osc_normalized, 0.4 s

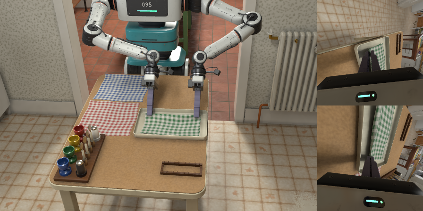R 551 63 28, 67 1 -75, 75 1 67, 2. L 547 274 28, 67 1 -74, 74 1 67, 9. Base. Camera 1868 350 1017, -80 -15 -58, -15 99 -5

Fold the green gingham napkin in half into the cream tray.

[0.000, 0.000, 0.000, 0.000, 0.000, 0.000, 0.71, 0.000, 0.000, 0.000, 0.000, 0.000, 0.000, 0.70, 0.000, 0.000, 0.000]
